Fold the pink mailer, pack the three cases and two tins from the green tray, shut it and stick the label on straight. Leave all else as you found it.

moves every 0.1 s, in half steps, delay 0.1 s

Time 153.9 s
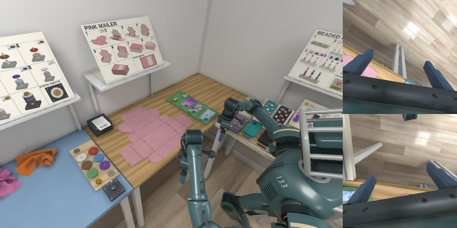C540 R583683429499600500463500407110e639661470 L525669356500600500464500407110e534647289

hold
R500496500 L500496500
R500484500e500484500 L500484500e500484500
R500468500e500468500 L500468500e500468500
R500456500e500456500 L500454500e500456500
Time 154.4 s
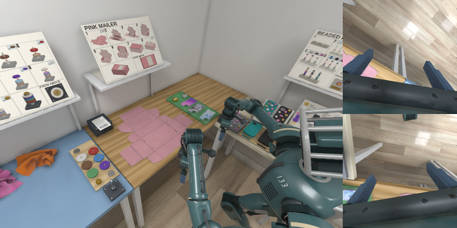C540 R583681429499600500463500407110e638660470 L525667356501600500464500407110e534645290

R500446500e496452500 L500448500e500452502
R500450500e498454500 L500450500e500454502
R500454500e498456500 L500454500e500456500
R500460500e500458500 L500458500e500458500
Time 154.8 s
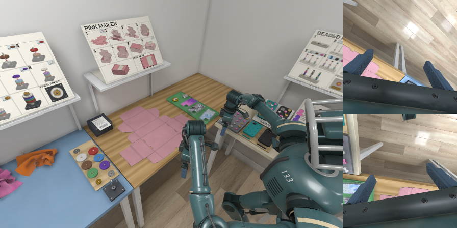C540 R583670429499600500463500407110e638650470 L525656356500600500464500407110e534636290

R500460500e500460500 L500460500e500460500
R500462500e500462500 L500464500e500462500
R500462500e500462500 L500464500e500462500
R500462500e500462500 L500462500e500462500
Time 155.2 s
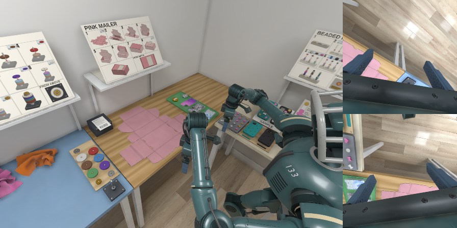C540 R583663429499600500463500407110e638642470 L525649356500600500464500407110e534627290

R500464500e500462500 L500462500e500462500
R500472500e502466500 L500470500e500468498
R500484500e506476500 Le500478496
R500496500
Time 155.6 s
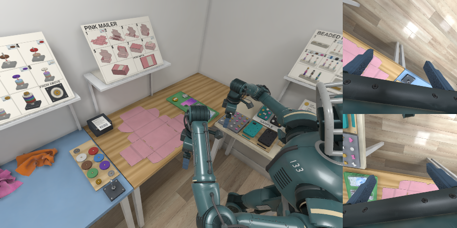C540 R583655429499600500463500407110e638634470 L525641356500600500464500407110e534619290

hold
hold
L500496500
hold
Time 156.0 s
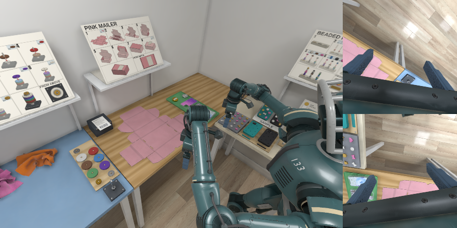C540 R583655429499600500463500407110e639633470 L525641356500600500464500407110e534618289

B505501496
B514503486
B527505474
B538507463
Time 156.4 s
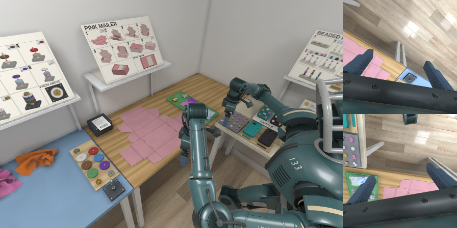C540 R582655431499600500461500408110e638633470 L522641360500600500461500408110e531618291

B549509454
B557510446
B562511440
B565511437
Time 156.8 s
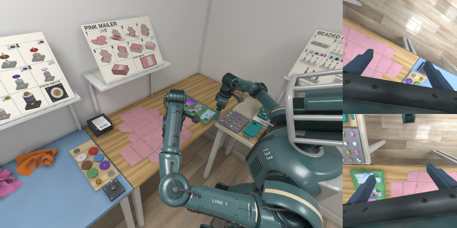C540 R575655443499600500448500414110e637633474 L505641382500600500449500414110e507618311

B566510437
B565510438
B561510442
B554509448
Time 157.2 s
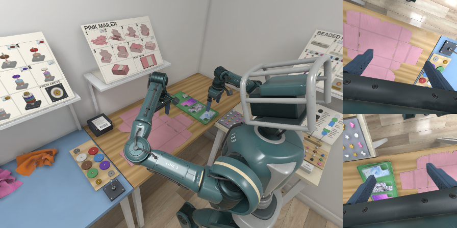C540 R569655461499600500434500425110e635633480 L489641413500600500434500425110e478618343

B545508456
B535506465
B524505476
B512503489
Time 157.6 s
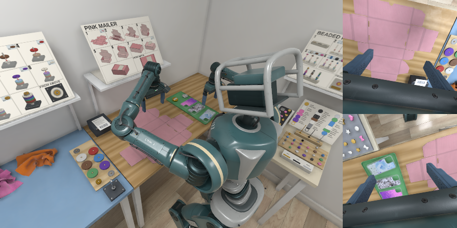C540 R567655472499600500426500433110e635633484 L482641434500600499426500433110e460618370

hold
hold
hold
hold
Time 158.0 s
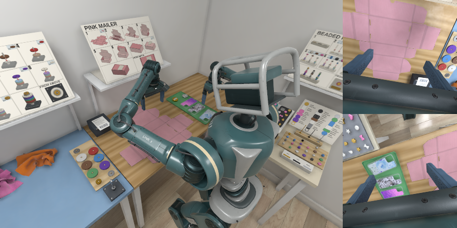C540 R567655474499600500424500435110e634633485 L481641437500600500425500434110e458618374

hold
hold
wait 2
R496502496498500502500
R489504489492500505500
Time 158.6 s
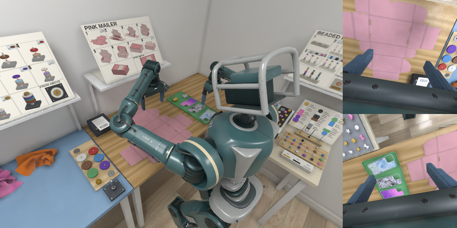C540 R566655474499600500424499435110e634633485 L481641437500600500425500434110e458618374

R485506483488500505500
R478508477484500507500e496496500
R472510470481500509500e498494500
R465508464475502512500
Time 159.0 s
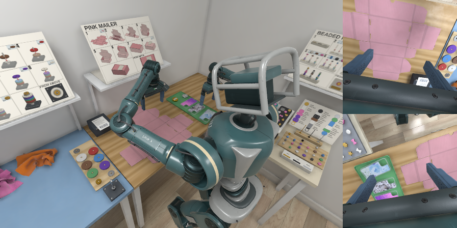C540 R563656470495599491425490435110e634633485 L481641437500600500425500434110e458618374

R461508457471502514500e496502500
R456506451465504517500e500502500
R450500447461508519500e500502500
R446494446457512519500e496506500
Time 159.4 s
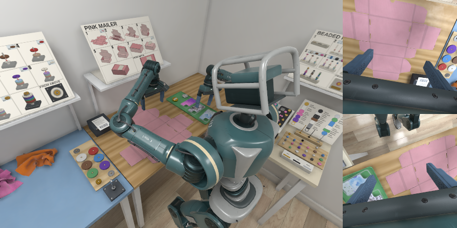C540 R554658461484594469425468441110e633633485 L481641437500600500425500434110e458618374

R442486444453516517500e494504500
R436480446449520518500e494506500
R431472455445524518500e494506500
R427466463443530518500e496506500
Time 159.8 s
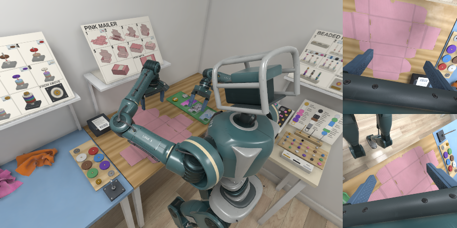C540 R543655451470579446425445462110e632634485 L481641437500600500425500434110e458618374

R422460478441536516500e494506500
R417456494439542512500e494508500
R415458514437548511500e496502500
R412464536436552507500e494506500
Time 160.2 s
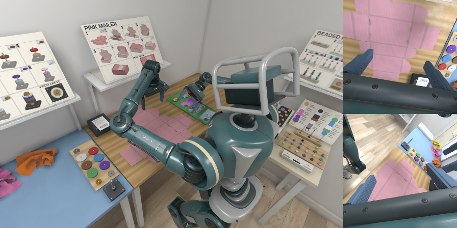C540 R525646446444542429430431515110e631636486 L481641437500600500425500434110e458618374

R412474560436558503500e494508500
R416490582438564498500e494508500
R425506604437568492500e496506500
R434514617437570490500e494506500
